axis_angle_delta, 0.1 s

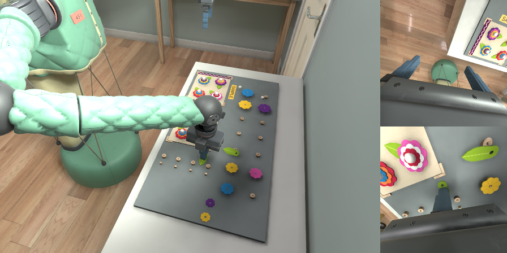R 772 -462 26, 0 0 -100, 98 -20 0, 0. L 668 176 208, 0 0 -100, 0 -100 0, 110. Camera 839 -1006 739, -14 68 -72, 98 21 0

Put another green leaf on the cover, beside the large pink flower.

right position: 0.0 0.0 0.5; rotation: 0.88 -0.45 -0.12 0.1; gripper: 3.1
left position: 0.0 0.0 0.0; rotation: -0.98 0.08 -0.17 0.1
